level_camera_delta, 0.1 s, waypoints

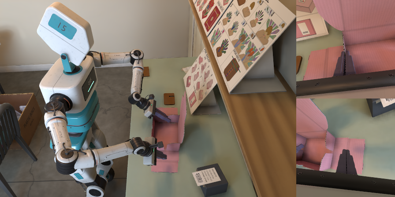R 20 1106 899, 46 80 39, -7 47 -88, 0. L 63 1142 1218, 76 64 -7, -8 -1 -100, 2. Base. Camera 1171, -3 62 78, 100 6 0

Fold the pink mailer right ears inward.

R502489511495499501505 L501513500501499500498 B500500500
